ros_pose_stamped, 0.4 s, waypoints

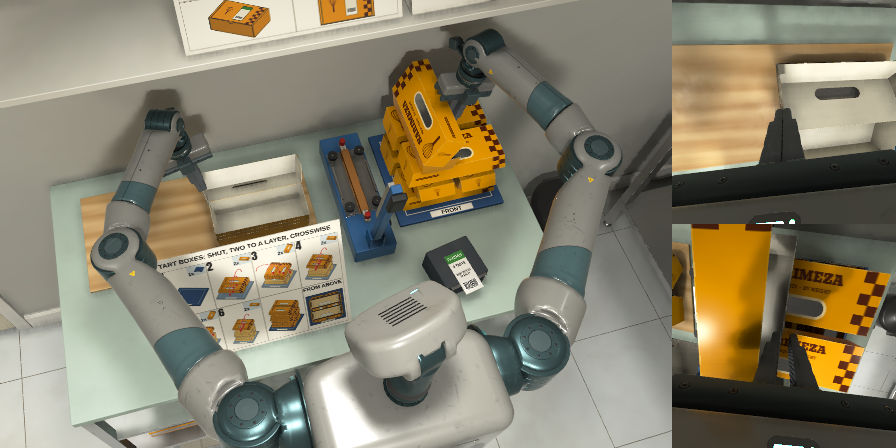R 736 -369 238, 1 15 -99, 2 -99 -15, 14. L 774 255 126, -1 -16 -99, 12 -98 16, 0. Base. Camera -165 203 1578, 45 -15 -88, -26 -97 3
right_pose: {position: {x: 0.7360, y: -0.3691, z: 0.2377}, orientation: {x: -0.997, y: -0.008, z: -0.005, w: 0.077}}
right_gripper: {position: 0.0139}
left_pose: {position: {x: 0.7738, y: 0.2553, z: 0.1262}, orientation: {x: 0.995, y: 0.062, z: -0.013, w: 0.081}}
left_gripper: {position: 0.0000}
base: {forward: 0.0000, left: 0.0000, turn_left: 0.000}

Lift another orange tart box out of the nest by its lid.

right_pose: {position: {x: 0.7347, y: -0.3753, z: 0.2572}, orientation: {x: -0.981, y: -0.032, z: -0.095, w: 0.169}}
left_pose: {position: {x: 0.7737, y: 0.2560, z: 0.1311}, orientation: {x: 0.993, y: 0.061, z: -0.011, w: 0.097}}
base: {forward: 0.0000, left: 0.0001, turn_left: 0.000}
